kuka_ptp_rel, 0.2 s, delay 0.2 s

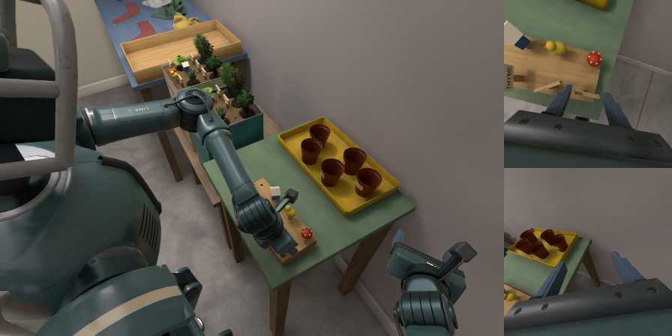R joints 87 79 -105 107 -130 15 39, 557 -342 204, 81 30 -50, 34 -94 -2, 82. L joints 80 -5 -103 95 -124 82 101, 386 -115 95, 38 -4 -93, -9 -100 0, 59. Torso joints 436. Base. Camera 136 -352 770, 37 54 -75, 79 -61 -5

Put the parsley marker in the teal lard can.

L: PTP_REL {A1 -0.53, A2 -0.14, A3 -0.49, A4 -0.50, A5 -0.51, A6 -0.46, A7 0.06}
